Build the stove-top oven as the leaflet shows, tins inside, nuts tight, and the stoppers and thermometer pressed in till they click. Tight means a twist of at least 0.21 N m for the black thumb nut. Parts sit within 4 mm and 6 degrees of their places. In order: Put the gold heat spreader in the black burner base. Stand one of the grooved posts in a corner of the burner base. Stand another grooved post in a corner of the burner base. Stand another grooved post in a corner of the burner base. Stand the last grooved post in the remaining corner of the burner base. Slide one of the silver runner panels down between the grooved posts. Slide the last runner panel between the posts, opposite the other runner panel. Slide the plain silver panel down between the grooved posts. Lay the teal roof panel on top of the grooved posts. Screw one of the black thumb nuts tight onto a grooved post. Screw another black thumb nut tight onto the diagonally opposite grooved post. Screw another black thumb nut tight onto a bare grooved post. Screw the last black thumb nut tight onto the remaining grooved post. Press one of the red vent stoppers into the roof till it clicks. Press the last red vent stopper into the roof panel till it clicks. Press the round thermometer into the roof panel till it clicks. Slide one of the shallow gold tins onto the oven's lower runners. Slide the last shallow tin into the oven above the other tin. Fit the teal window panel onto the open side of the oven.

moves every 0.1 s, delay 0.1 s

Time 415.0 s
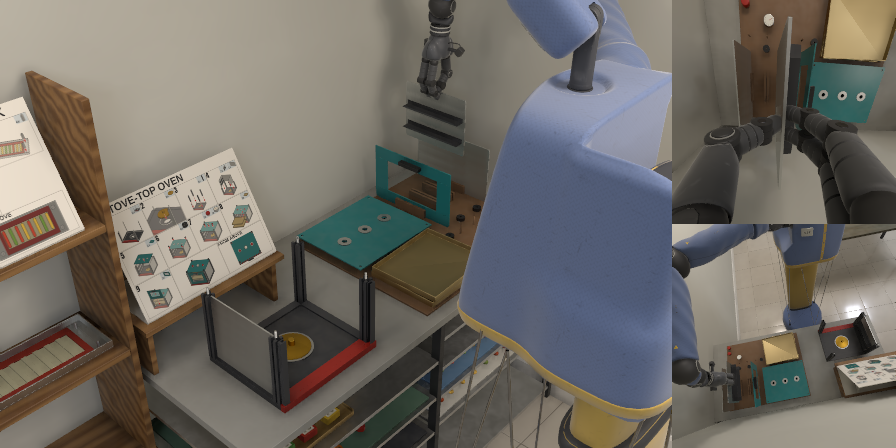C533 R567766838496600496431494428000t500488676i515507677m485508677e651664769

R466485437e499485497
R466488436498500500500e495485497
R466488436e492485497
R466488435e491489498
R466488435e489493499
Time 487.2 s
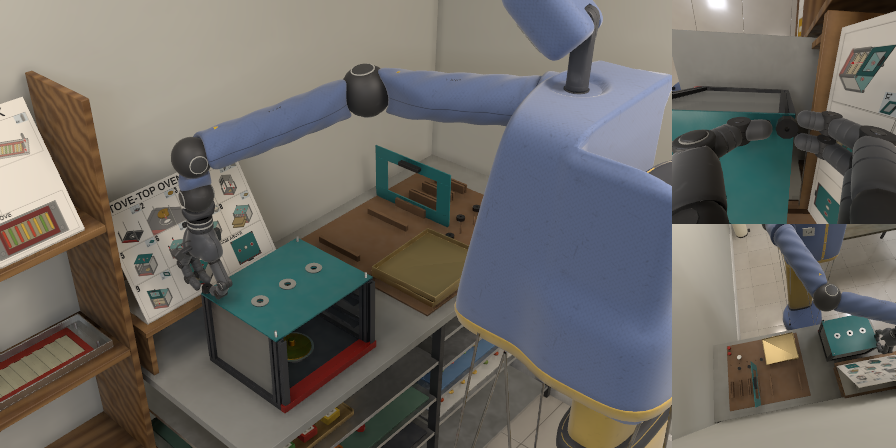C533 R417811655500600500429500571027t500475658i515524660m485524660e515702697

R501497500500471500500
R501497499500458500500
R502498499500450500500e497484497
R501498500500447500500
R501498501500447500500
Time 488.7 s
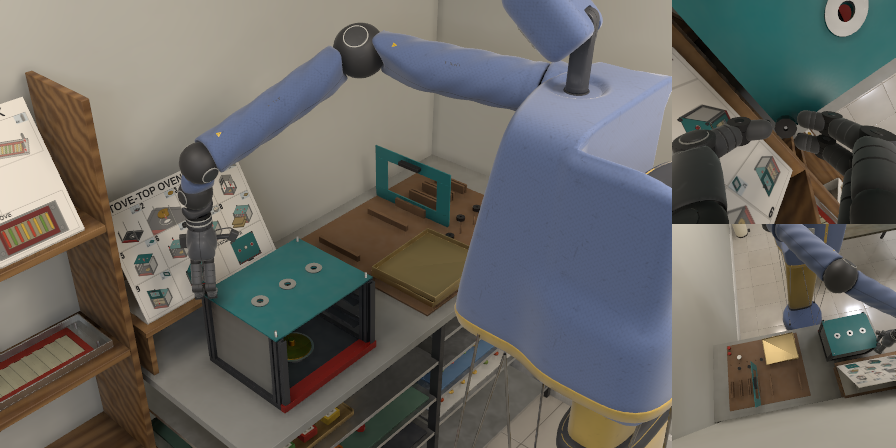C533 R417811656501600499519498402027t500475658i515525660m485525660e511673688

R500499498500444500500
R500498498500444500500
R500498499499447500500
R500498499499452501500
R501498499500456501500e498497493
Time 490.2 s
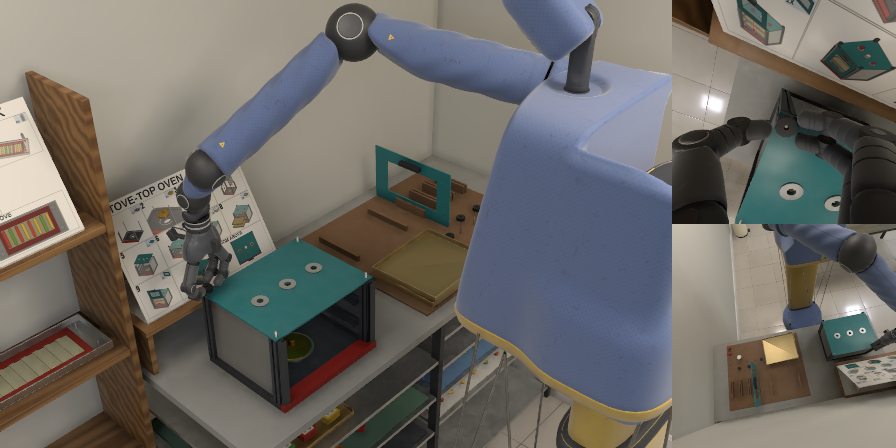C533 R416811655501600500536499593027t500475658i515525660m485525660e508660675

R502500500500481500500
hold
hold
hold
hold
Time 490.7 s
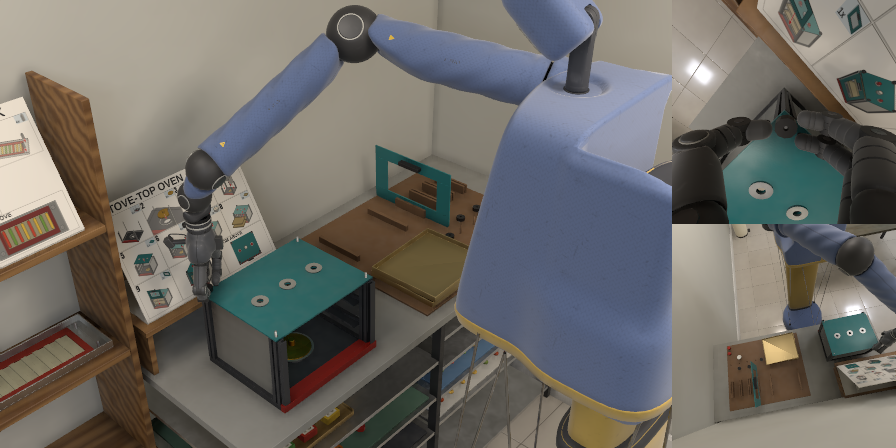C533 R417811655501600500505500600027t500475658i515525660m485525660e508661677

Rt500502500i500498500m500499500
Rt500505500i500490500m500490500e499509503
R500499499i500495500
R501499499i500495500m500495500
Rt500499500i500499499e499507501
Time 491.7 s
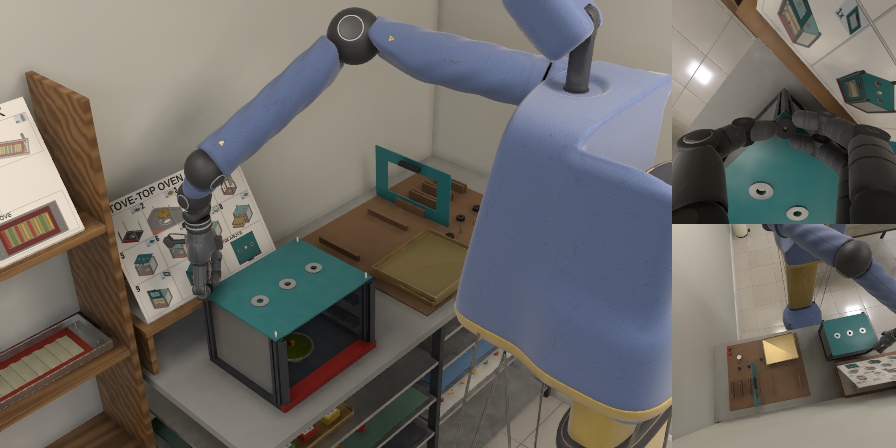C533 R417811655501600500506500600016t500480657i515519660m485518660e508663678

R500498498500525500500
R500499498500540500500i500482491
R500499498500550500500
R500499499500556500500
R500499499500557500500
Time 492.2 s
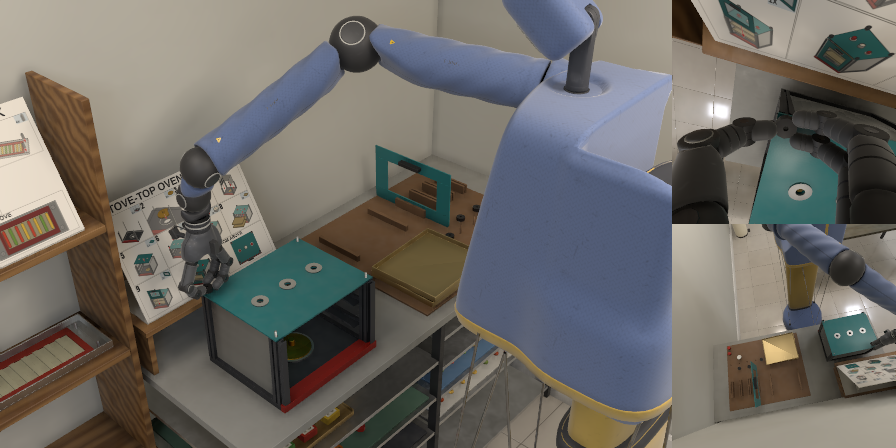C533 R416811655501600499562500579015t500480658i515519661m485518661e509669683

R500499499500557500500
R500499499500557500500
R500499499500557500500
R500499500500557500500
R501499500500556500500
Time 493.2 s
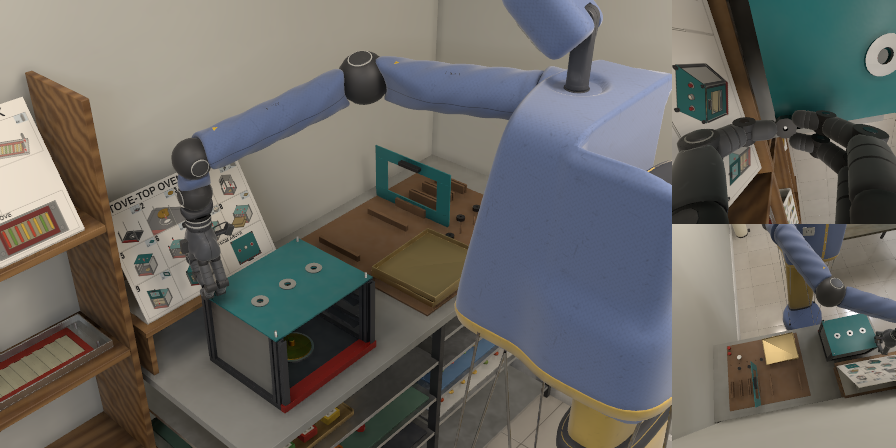C533 R416811656500600498545498411015t500480658i515518661m485518661e513693696

R502498499500551500500
R502498499500551500500t500516491i500483491
R502498498500551500500
R502498498500551500500
R502498498500551500500e499513497
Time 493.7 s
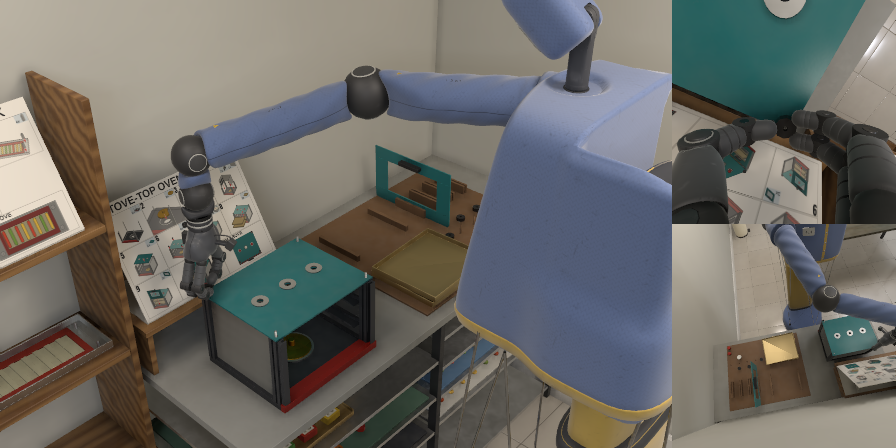C533 R417811656500600499455499411015t500480658i515518661m485518661e515703698

R502498497500551500500
R502498497500550500500t500515492i500484491m500484491
R502498497500549500500e500506497
R502498497500549500500e499500497
R501498497500549500500t500514492e497499495
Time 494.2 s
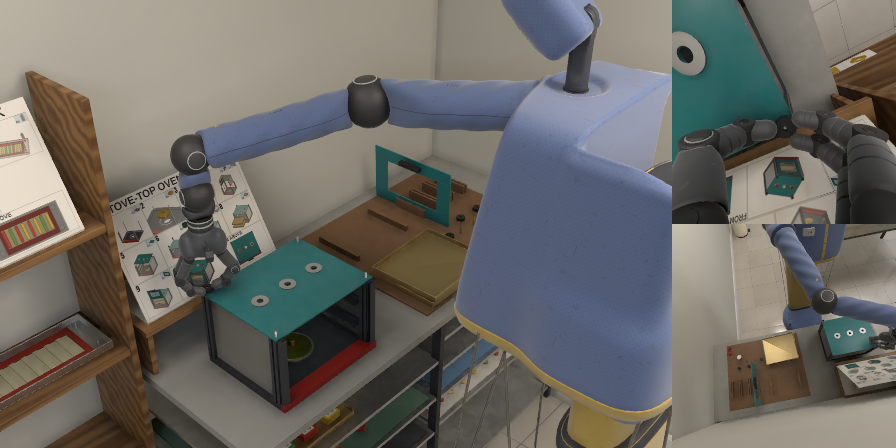C533 R417811656500600499402500481015t500480658i515518661m485518661e516709698

R501498496500549500500e497500495
R501498496500548500500e497499495
R501498496500543500500e495489495
R501498496500536500500e496482496
R501498497500522500500e496487496
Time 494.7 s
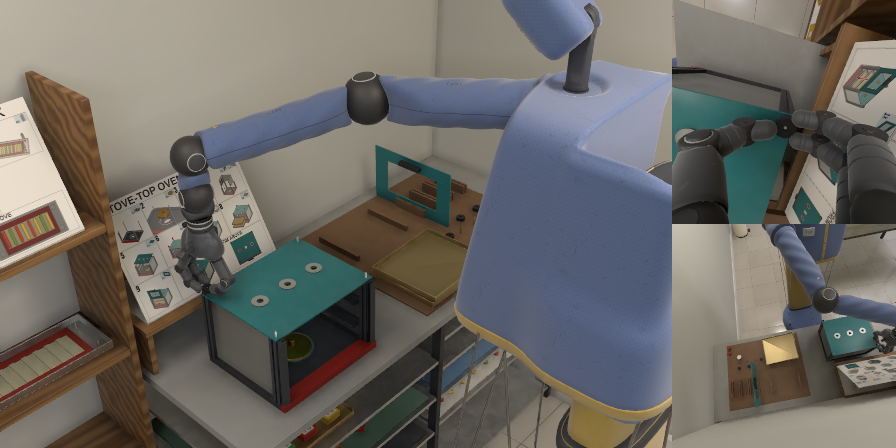C533 R417811656500600500420500560015t500480658i515518661m485518661e515707697

R501498497500509500500
hold
hold
Rt500511494i500488493m500488493
Rt500504498i500496498m500496498e497498496
Rt500499500i500501500m500501500
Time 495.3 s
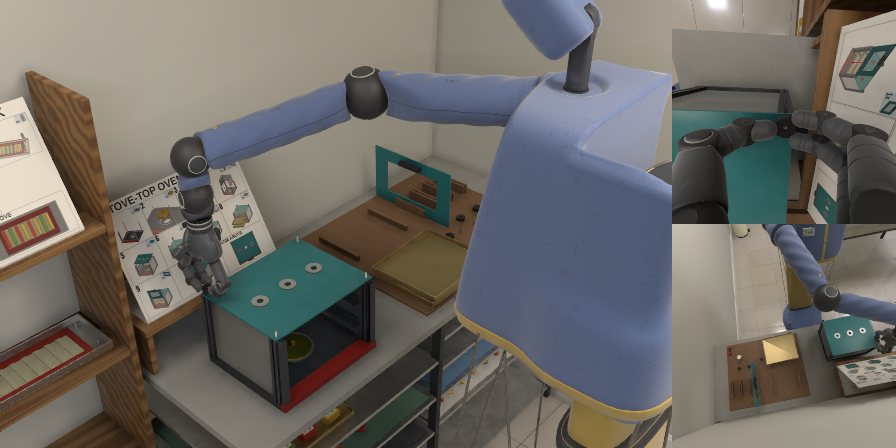C533 R417811656500600500429500570015t500480658i515518661m485518661e515703697

Rt500498500i500502500m500502500e497495496
Rt500496500i500503500m500503500
Rt500495500i500504500m500504500
Ri500505499m500506499
Ri500503499
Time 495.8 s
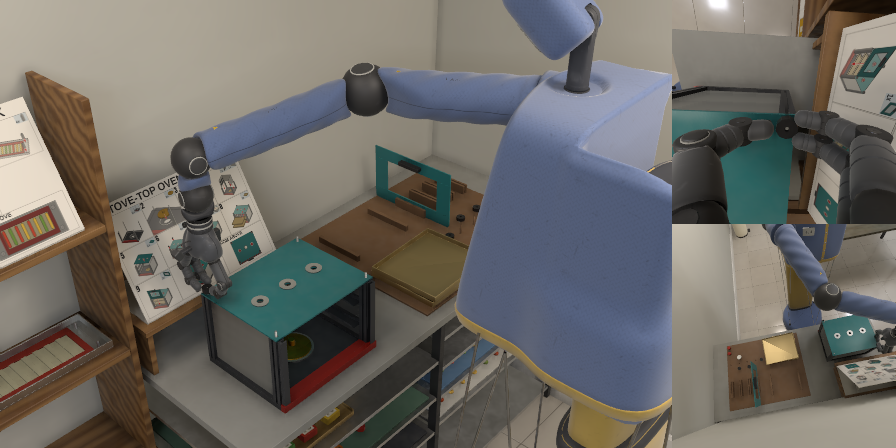C533 R417811655500600500429501570024t500476658i515522661m485522661e514701696

Ri500501499m500502499
hold
Rm500499500
R501498499
R501497499500497500500
R501497500500484500500
R501497500500469500500
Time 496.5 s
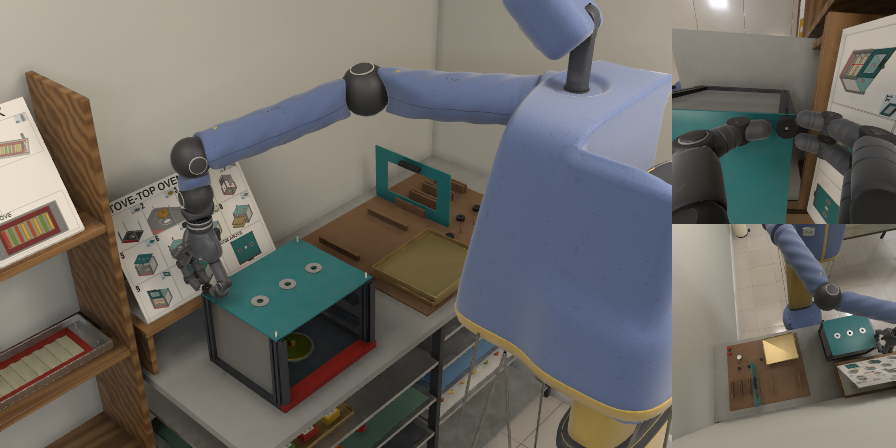C533 R417811655500600500428501569028t500474658i515524660m485525660e514701696

R501498500500457500500
R502498500500450500500e497483497
R502499500500447500500
R501498501500446500500
R501499501500446500500e498483494
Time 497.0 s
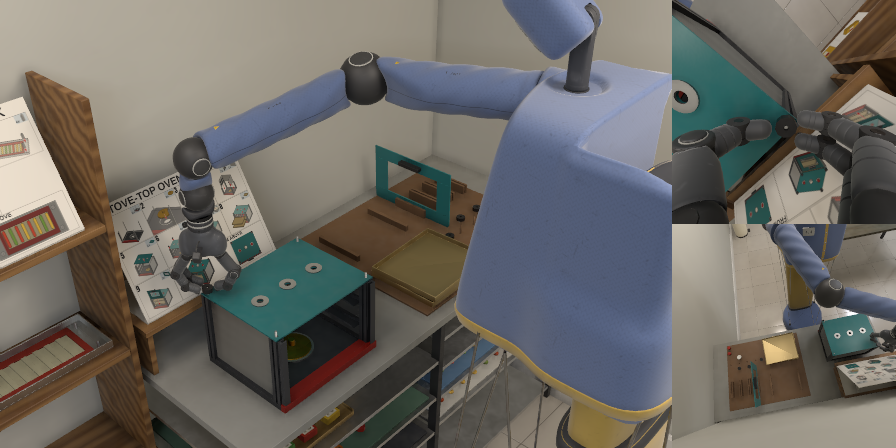C533 R417810656500600499400500500028t500474658i515524660m485524660e514693696

R500498500500446500500
R500498499500446500500e495479491
R500499499499446500500
R500498501499446500500
R500499501500445500500e495481487
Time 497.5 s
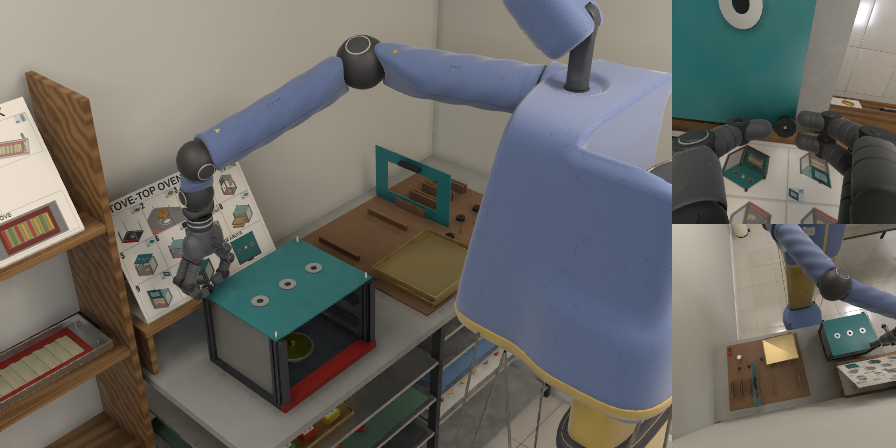C533 R417811656500600499444499417028t500474658i515524660m485524660e512682693

R499498500500443500500
R500498498500442500500e494478482
R500498499500442500500
R500498499500441500500e494479479
R499499498499441500500
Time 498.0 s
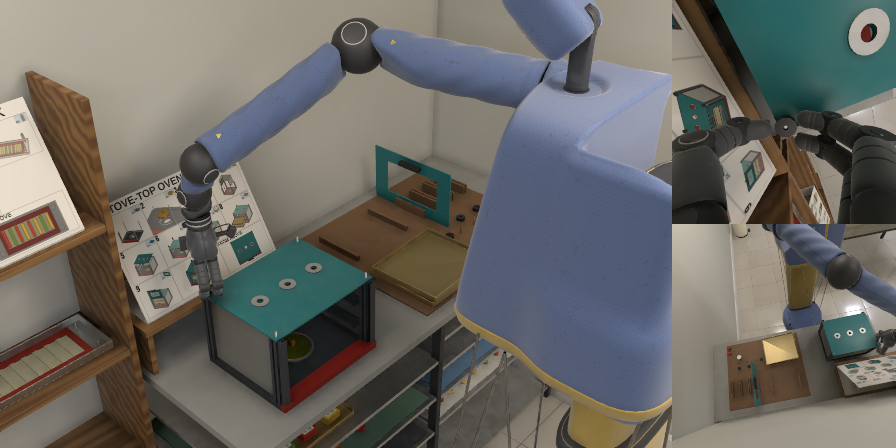C533 R416811656501600499542498409028t500474658i515524660m485524660e510670686

R500498498499441500500e494479475
R501499499500442501500
R501498499500448501500e498493490
R501498498499454500500e499503498
R501499499499458500500e499506501
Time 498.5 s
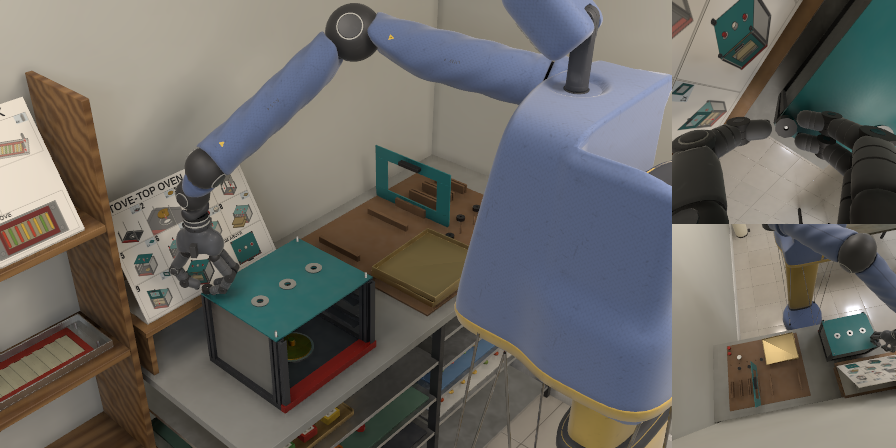C533 R416810656501600499600499490028t500474658i515524660m485524660e508659675

R501499499500458501500e499505501
R502499498500458501500e500507504
R502499498500457500500e499505499
R502498498500458500500e498505498
R502498498500458500500e499503499
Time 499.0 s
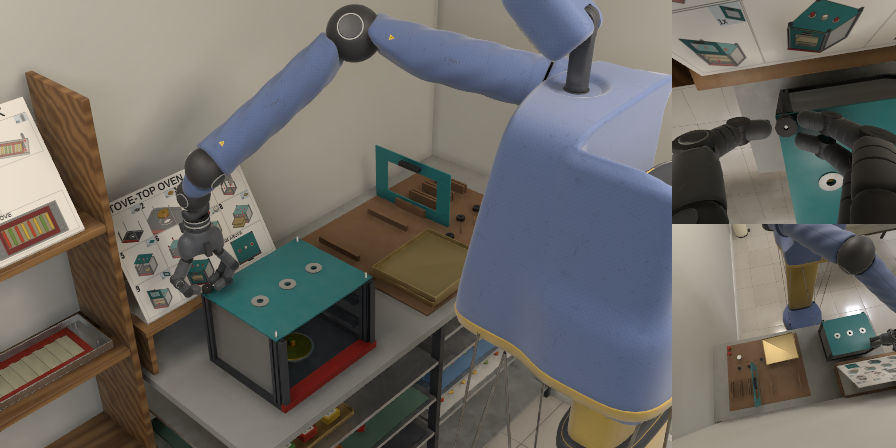C533 R416811655501600499578499563028t500474658i515524660m485524660e508660676

R502499499500458500500e499504500
R502500499500457500500e498503497
R502500499500458500500e499505500
R502500499500459500500e500509505
R502500500500463500500e501512509
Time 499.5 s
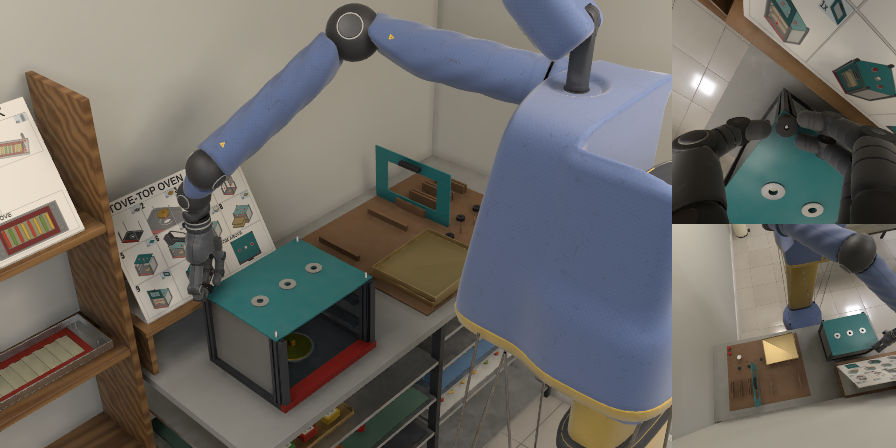C533 R417811655501600500513500599028t500474658i515524660m485524660e508660675

R501500500500476500500
R501499500500490500500
hold
hold
Rt500503501i500496500m500496500
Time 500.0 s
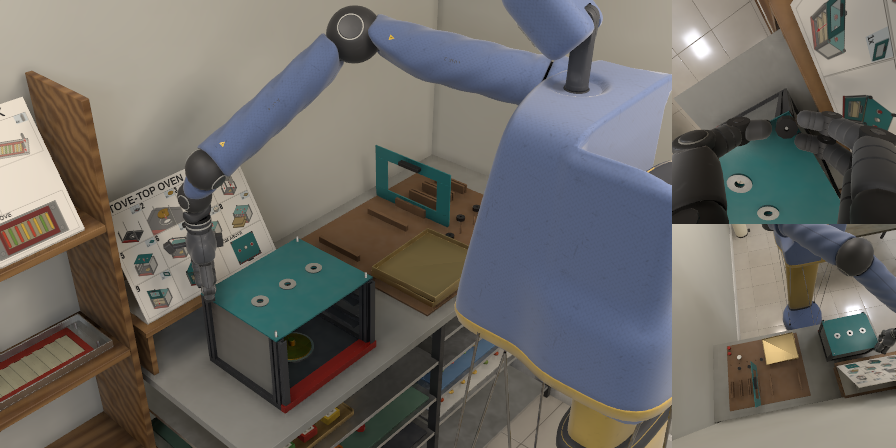C533 R417811655501600500476500597028t500474658i515524660m485524660e508661677

Rt500510501i500495500m500495500e500509504
Ri500495500m500495500
Rt500503500i500495500m500495500
Rt500497499i500499500m500499500
Rt500504496i500495497m500495497
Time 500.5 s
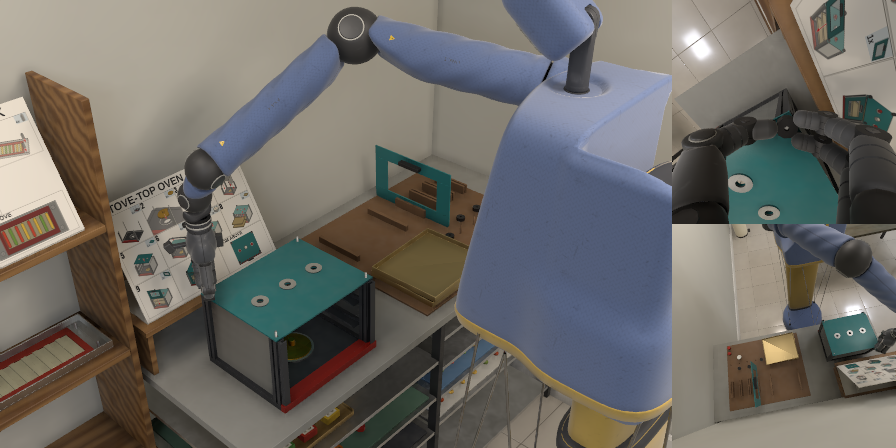C533 R417811655501600500476500597017t500480660i515520661m485520661e508662678

Rt500512492i500490494m500490494
Rt500518489i500485492m500485492
R501498499500501500500
R501498499500513500500t500518490i500484492m500484492
R500499499500528500500
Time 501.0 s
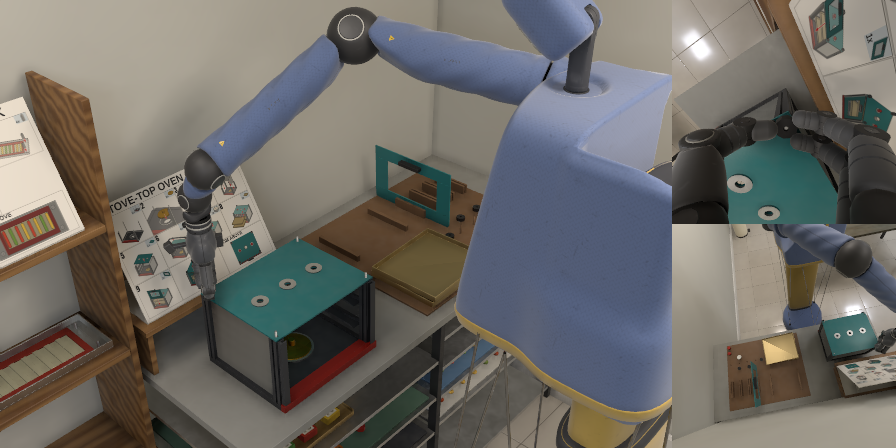C533 R417811655501600500478500598015t500481658i515519660m485519660e508662678

R500499499500543500500
R500499499500552500500
R500499500500556500500
R500499500500557500500
R500499500500558500500
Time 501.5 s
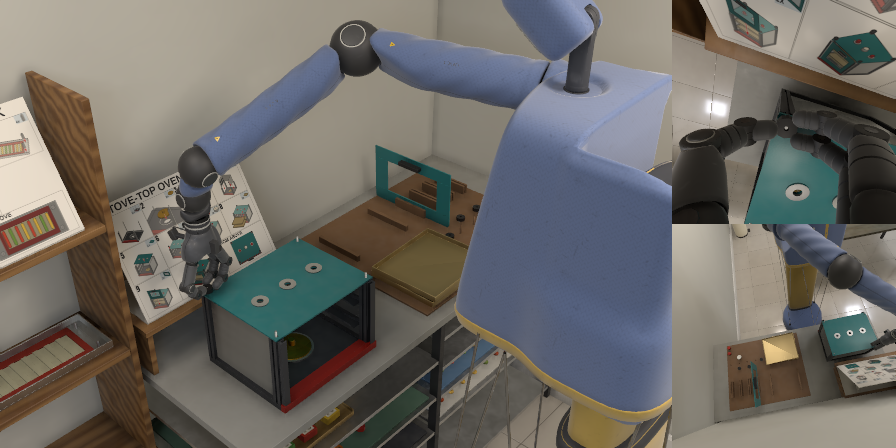C533 R416811655501600499558500581015t500481658i515519660m485519660e509672685

R500499500501557500500
R500499500501557500500
R501499500500557500500
R501499500500556501500
R501499500500555500500t500516490
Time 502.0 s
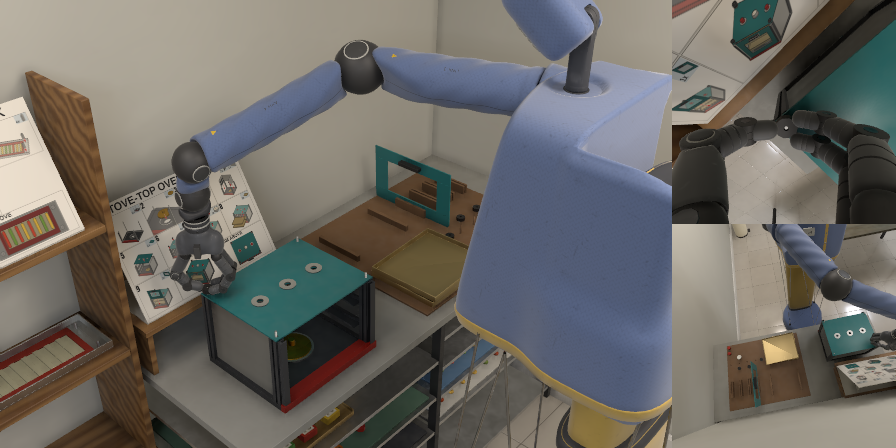C533 R416811656501600499600498491015t500481658i515519661m485519660e511685692

R501499500500554500500
R502499500500554500500
R502498499500553500500
R502498499500552500500
R502498499500552500500
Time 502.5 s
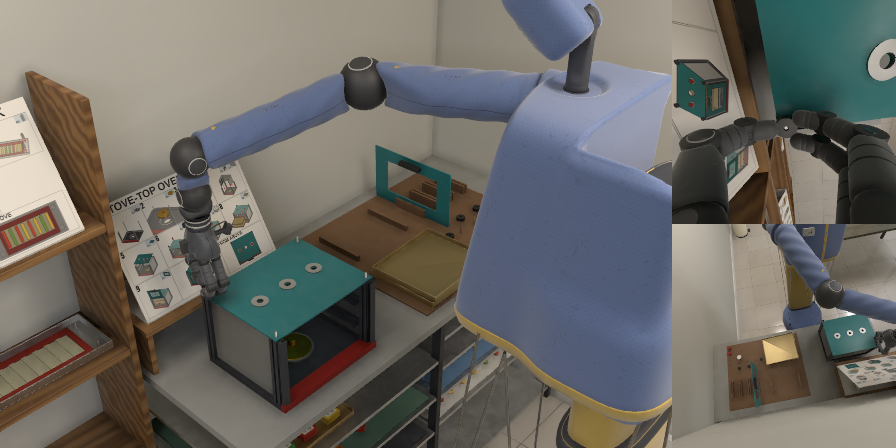C533 R416811656501600498549498413015t500481658i515519661m485519660e513697696

R502498499500552500500
R502498498501552500500
R502498498501552500500t500515491m500485492e501513498
R501498498500552500500
R501498498500551500500
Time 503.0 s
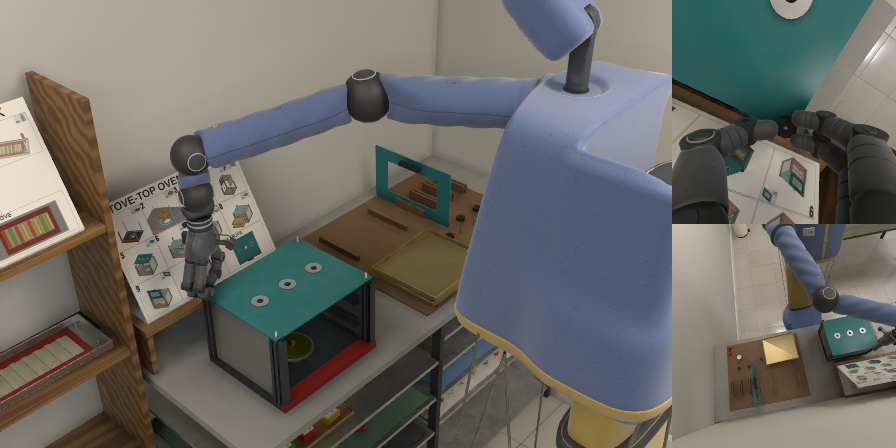C533 R417811656500600499459499409015t500481658i515518661m485519660e515705697

R501498498500550500500i500485491e499509496
R501498498500550500500t500515492i500486491e499503497
R501498498500550500500e498500497
R501498498500547500500t500514492m500485492e497494497
R500498498500543500500e495486496
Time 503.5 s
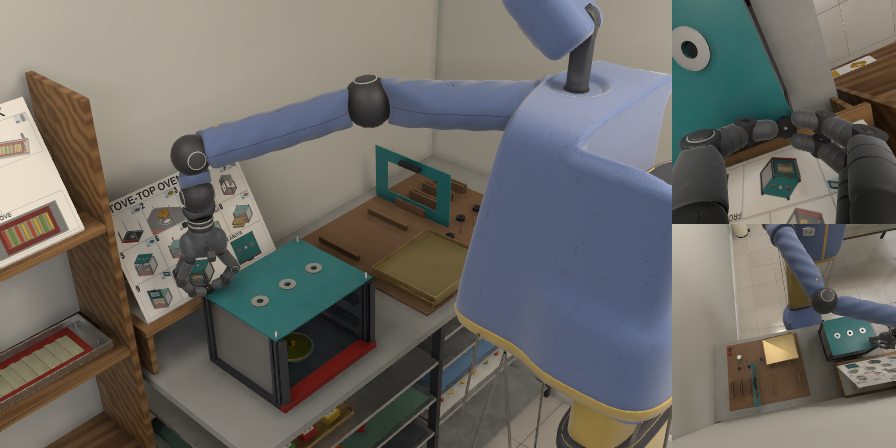C533 R417811656500600499403500475015t500481659i515517661m485519661e516709698

R500499499501532500500e495484495
R500499500500516500500t500515492m500483491
R500499501500505500500m500481490
hold
hold
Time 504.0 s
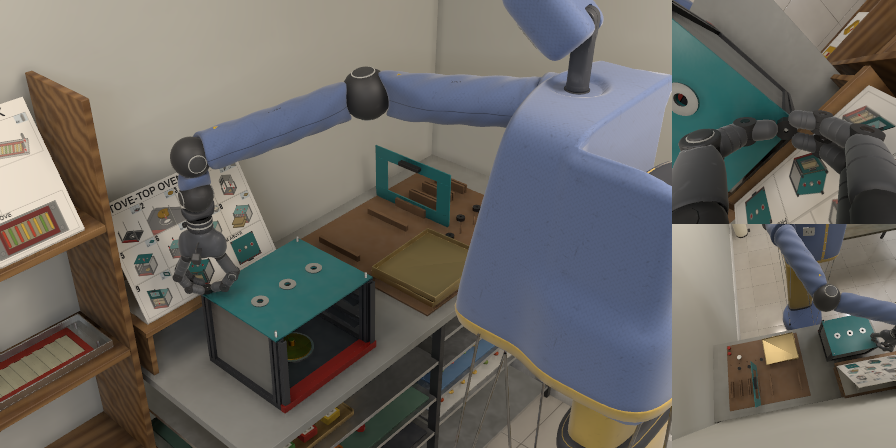C533 R417811655501600500401501510014t500481658i515515659m485521661e515703697

R500499501500521501500
R500499500500538501500
R501499501500531500500i500493495m500481489
R502500501500513500500t500517491i500496499m500479489
Rt500515492i500499500
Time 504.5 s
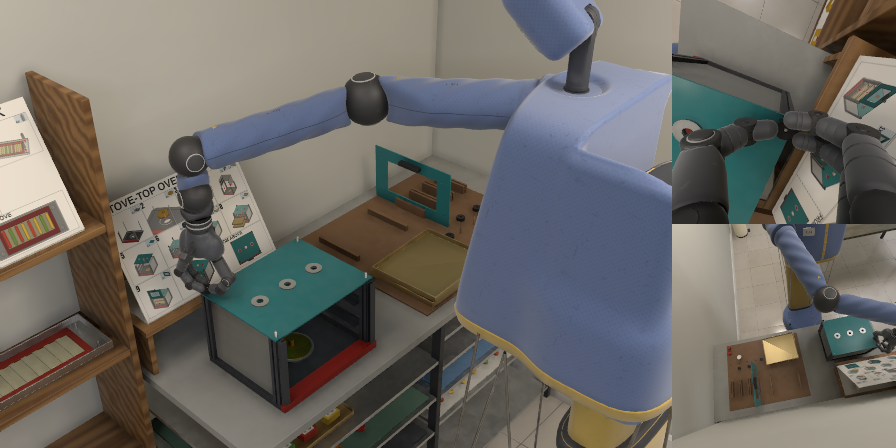C533 R417811655500600500411500545011t500481659i515509655m485522662e515707696

Rt500514493i500500501m500479489
Rt500510495m500484492
Rt500503498m500494497
Rt500499500i500501500m500501500
Rt500497500i500502500m500502500
Rt500496500i500504500m500504500
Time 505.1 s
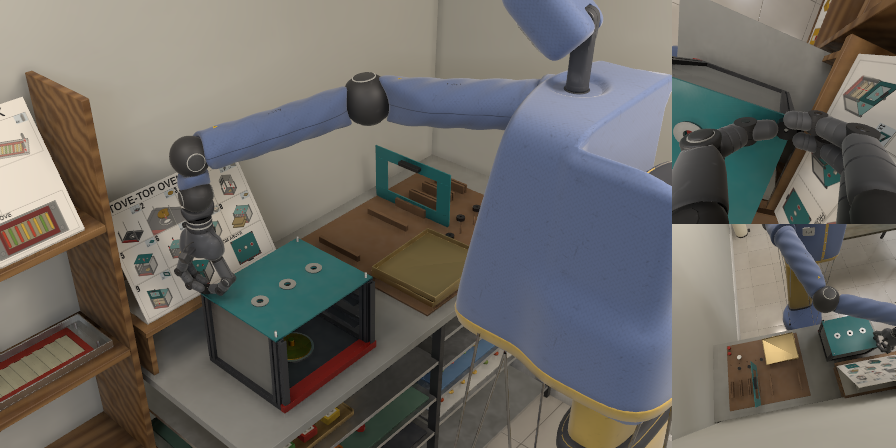C533 R417811655500600500411500546012t500481659i515509656m485522662e515707697

Rt500495500i500505500m500505500
Rt500489501i500518503m500511499
Ri500523505m500507499
Rt500494500i500526505m500502498
Ri500513503m500498499
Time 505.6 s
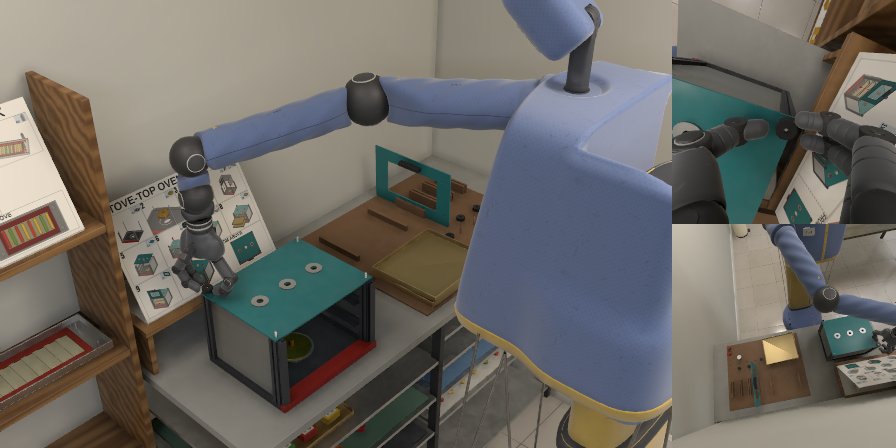C533 R417811655500600500411500546037t500470660i515526658m485532661e515707697

Ri500501501
R501498498i500495501
Ri500495500
hold
R501497499e497496497
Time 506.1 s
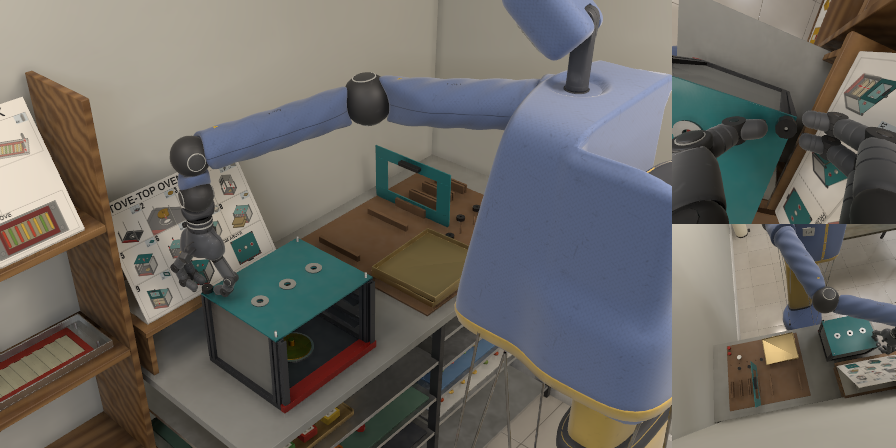C533 R417811655500600500411500546038t500469659i515530660m485530660e515707697

R501486499e497482499
R502473500e499463503
R507458504500497500500e502453509
R513451509500494500500e507457517
R526456520499487500500e519452530
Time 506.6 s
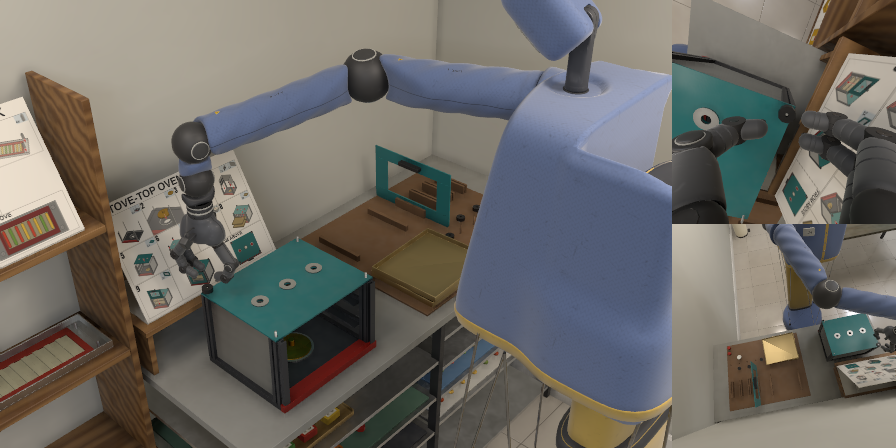C533 R419799656500600500410500544038t500469659i515530660m485530660e515694699

R542469533499479499500e530453542
R554487542500474499500e539467550
R557502544500472499500e543488552
R557511545499472499500e545496550
R556513544499472498500e546496546
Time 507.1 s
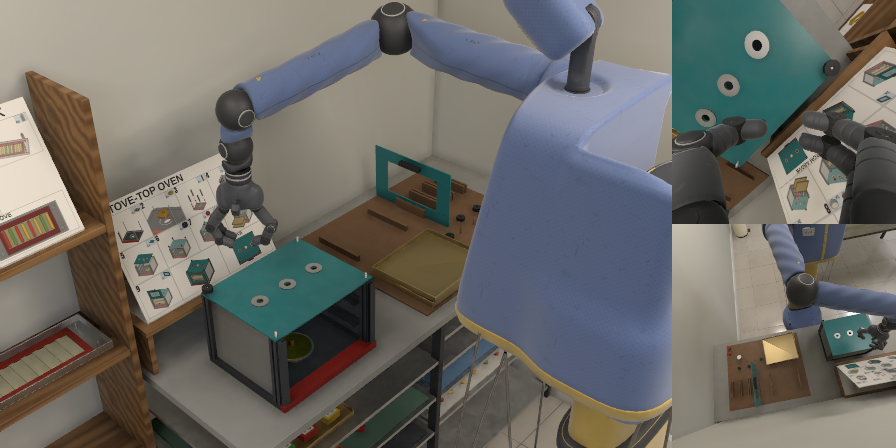C533 R441790675499600501400499505038t500469659i515530660m485530660e532674722

R557514543500472498500e546498542
R556513542500472499500e549496540
R556514542500472499500e549498537
R556513542500472499500e549497533
R555513542500472499500e551496531
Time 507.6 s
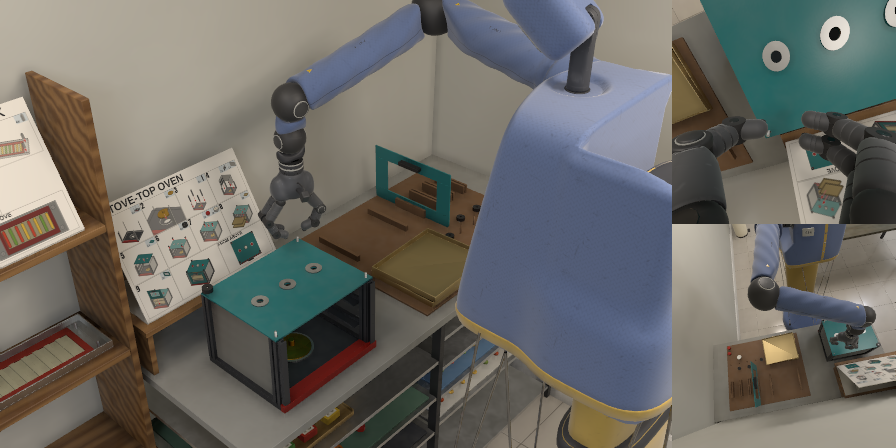C533 R470798699499600500411499455038t500469659i515530660m485530660e557671744

R555513543500472499500e553497529
R555513543500472499500e553498526
R554513542500472499500e554498524
R554512542500472500500e555498521
R555512542500472500500e554499518
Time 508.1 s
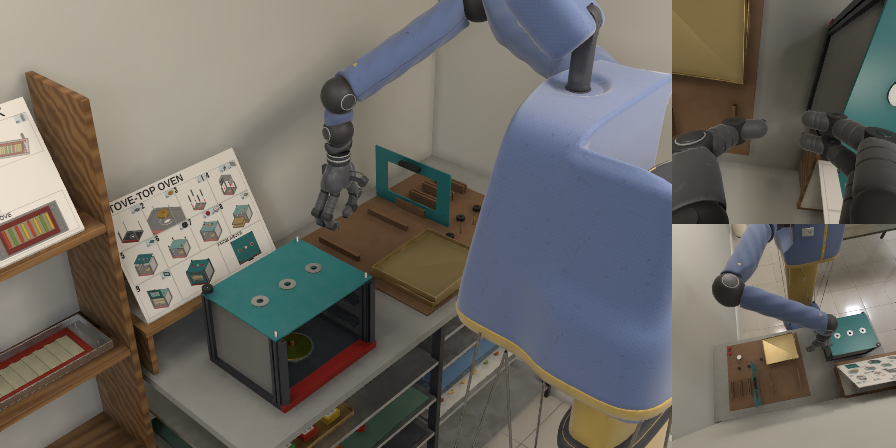C533 R498805722499600499444499417038t500469659i515530660m485530660e585669759

R555513542500472499500e555499516
R555513542500472499500e553500513
R555513542500472499500e554501511
R555512542500472500500e552501508
R554512542501472500500e551501506
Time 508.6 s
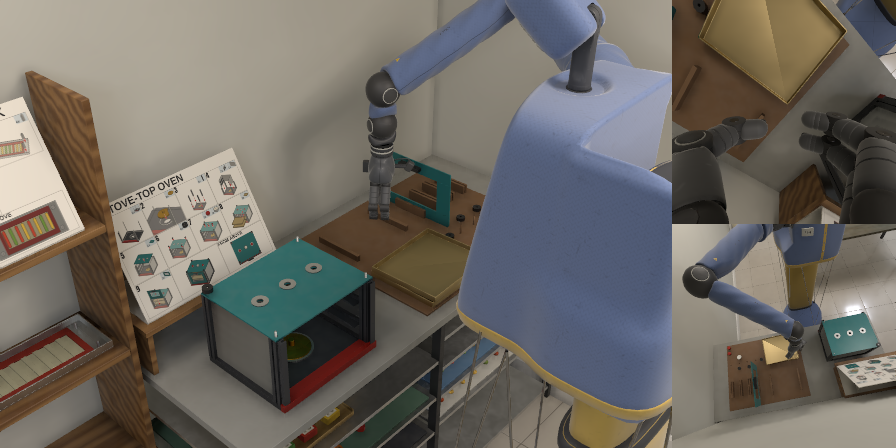C533 R527813745500600498492498400038t500469659i515530660m485530660e614668768

R555512542501472500500e550502504
R554513541500473499500e549506503
R552512541500473499500e556520503
R552513541501473500500e564537501
R554516541501473500500e565548497
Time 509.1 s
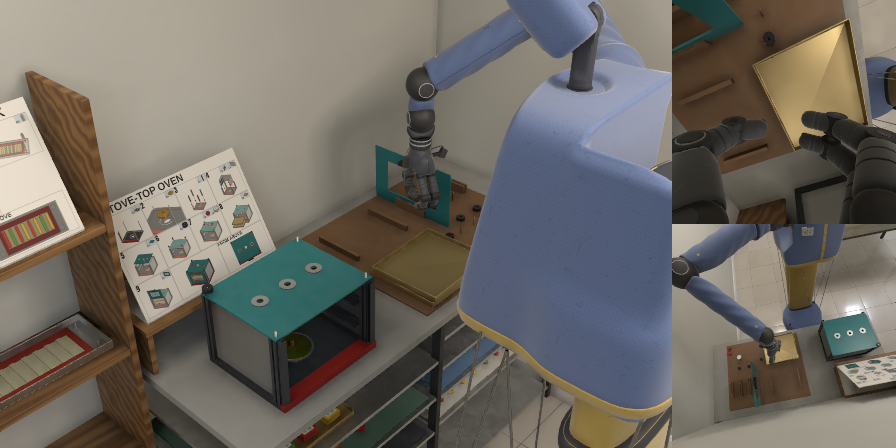C533 R555820768500600498541498409038t500469659i515530660m485530660e642671770

R549523537501476499500e552545496
R541530531501479499500
R531537524501483500500
R521548515501488500500
R512548509501493500500
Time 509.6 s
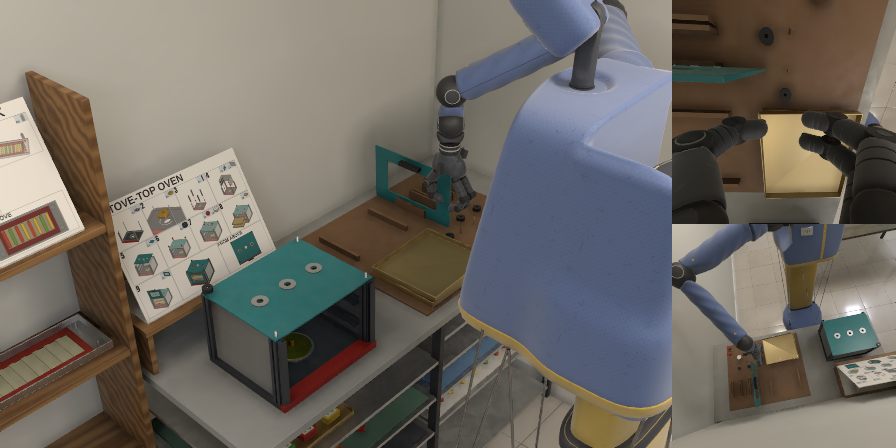C533 R577836786501600498572498430038t500469659i515530660m485530660e664688769

R505539503e494526500
R502525500e499523499
R500511498e501513499
Re498507500
hold
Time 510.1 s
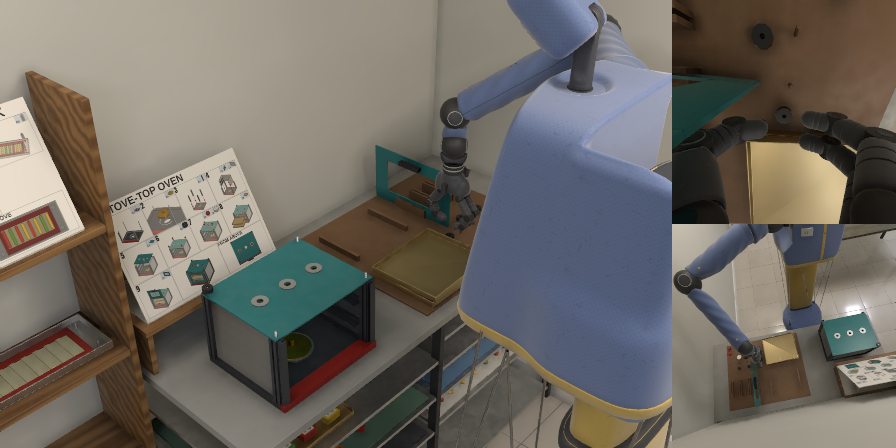C533 R579851788501600498575498433038t500469659i515530660m485530660e663699769

hold
hold
hold
R500498499
hold
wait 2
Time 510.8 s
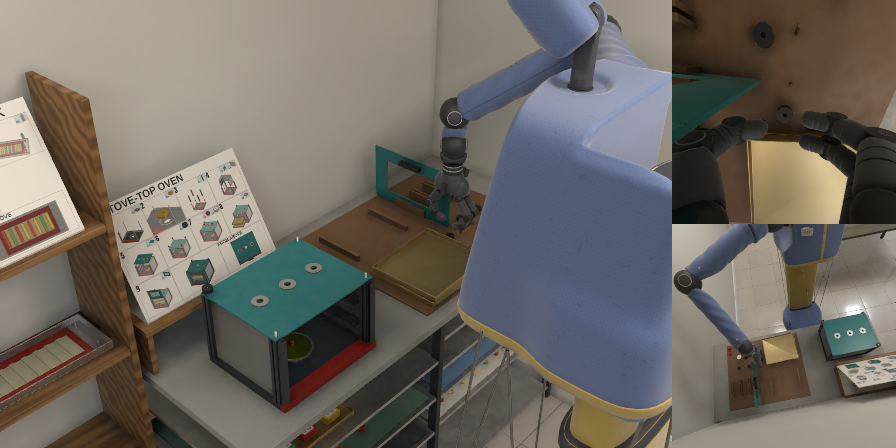C533 R579851787501600498574498433038t500469659i515530660m485530660e663699769

R499497498
R498497498
hold
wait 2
R500509499501500500500
R500520499
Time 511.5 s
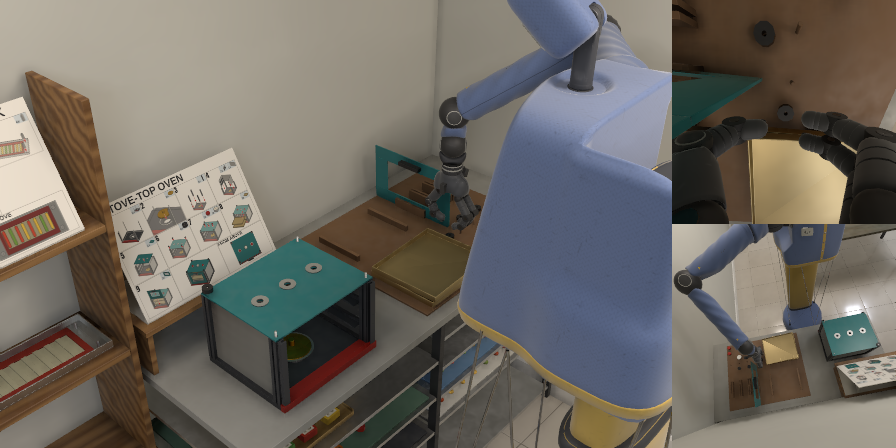C533 R578851787501600498574498433038t500469659i515530660m485530660e663699769

R500525498501500501500
R500523498
R501518499
R501512498
hold
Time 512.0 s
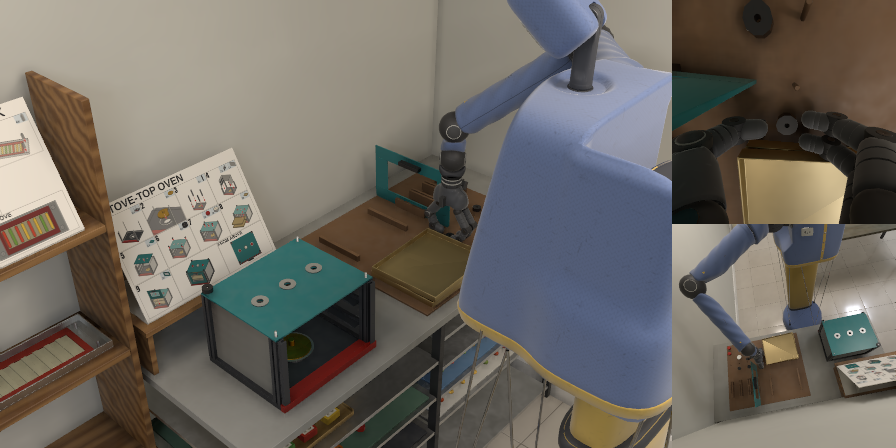C533 R578863787501600499574499433038t500469659i515530660m485530660e659705769

R500500498
hold
hold
Rt500508500i500491500m500491500
Rt500511500i500488500m500488500
Rt500511500i500488500m500488500
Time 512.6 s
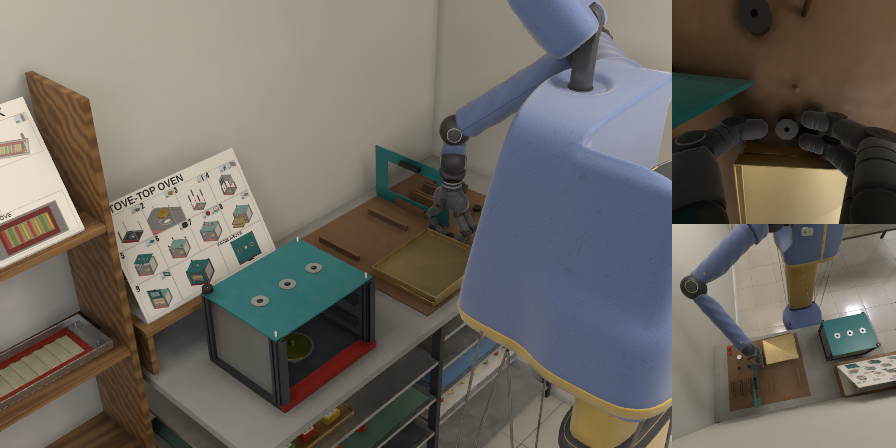C533 R578864787500600499574500433035t500470659i515528660m485528660e659706769

Rt500508500i500495500m500495500
Rt500495500i500500499m500495500
Rt500501496i500494497m500495497
Rt500509492i500488494m500489494
Rt500513492i500488494
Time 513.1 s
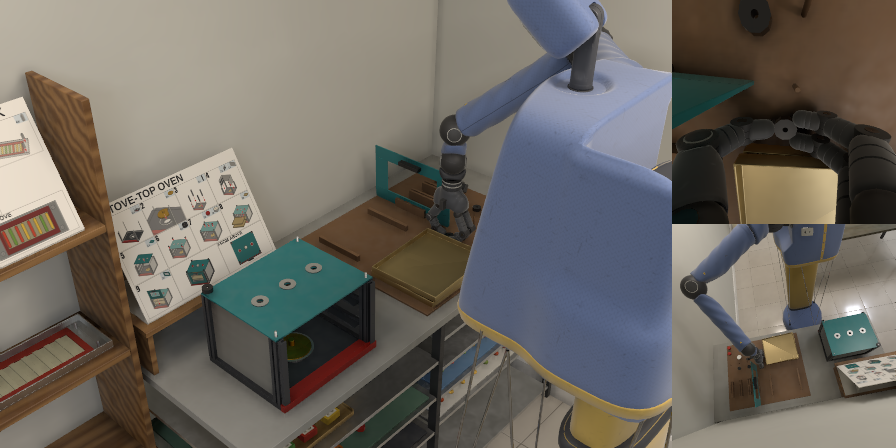C533 R578864787500600500574500433018t500477659i515519660m485517660e659706769

Rt500509495i500492496m500494497
Rt500511496i500489496m500491497
hold
Ri500488495
Rt500511495
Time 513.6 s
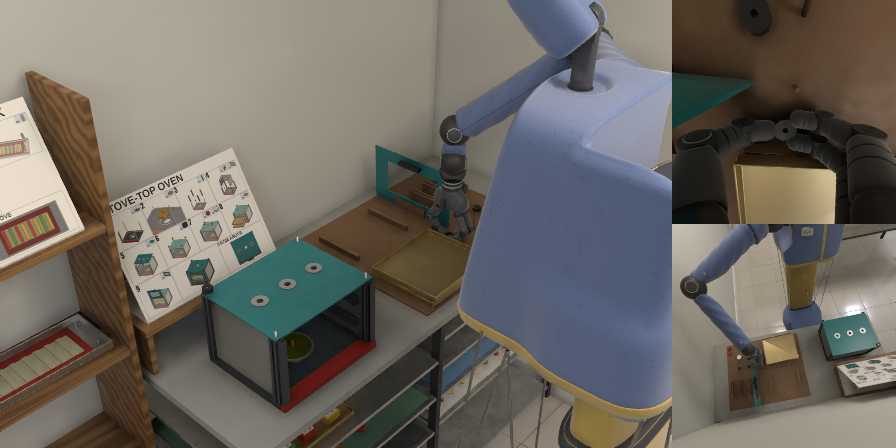C533 R578864787500600499574500433013t500479657i515516660m485514659e659706769

R500493499
R500484499
R500470499t500510495m500492496e505486501
R500457498t500510496i500489495e511480500
R496448492500495500500t500511495i500488494e511475500
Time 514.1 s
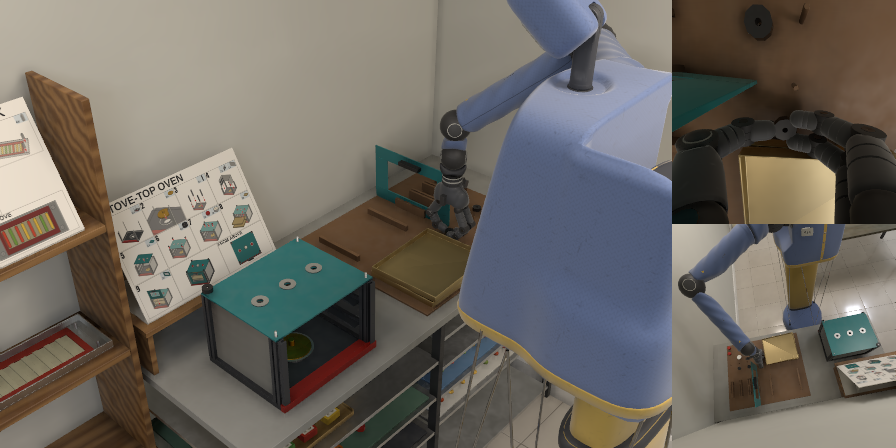C533 R578858787500600500574500433013t500479657i515516660m485514660e661703769

R489444481500487500500t500513494i500487493m500490495e508474500
R480449466500477499500t500514493i500486493
R472460452500467499500
R467472443500460499500
R466476441500458499500t500513494
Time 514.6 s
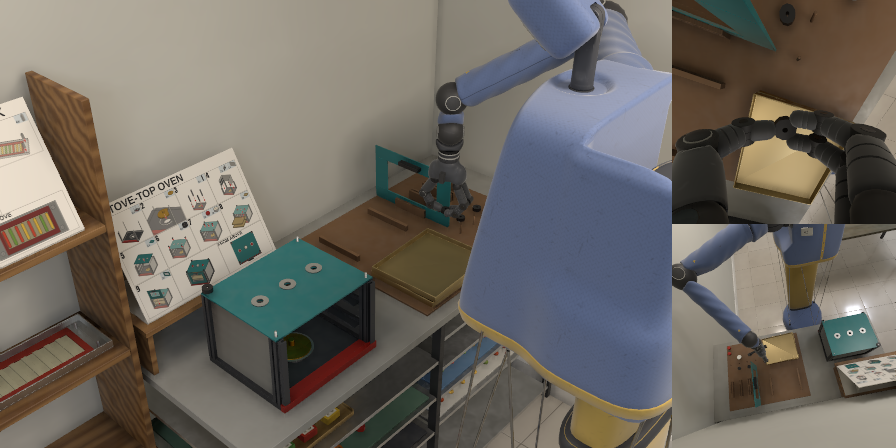C533 R571834775499600500591501459013t500479657i515516660m485514660e664690769

R465476441500457499500
R466476440500457499500
R467476440499458499500e457481504
R467476441499459499500e451481502
R467476441499459500500e451481500
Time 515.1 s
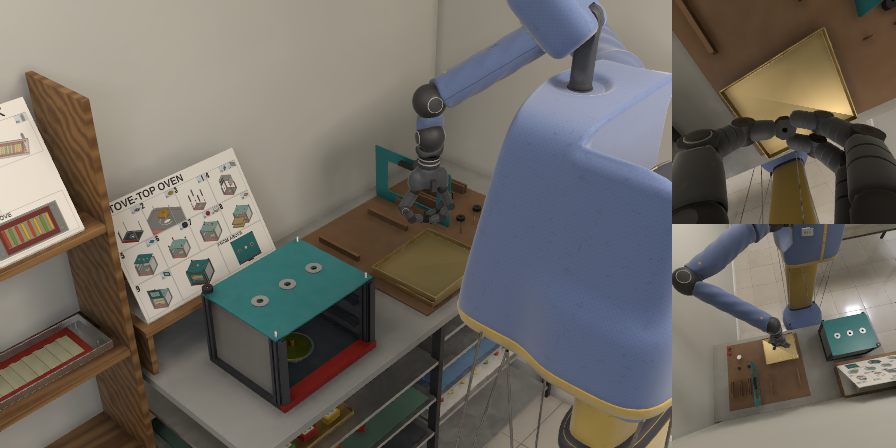C533 R554822745500600501594500534013t500479658i515516660m485514660e645684771

R467477440499458500500t500512494i500487493m500491496
R467475441499458500500
R467476441500458499500
R466476441500458500500t500511495e441483489
R466477441499458500500e439481484
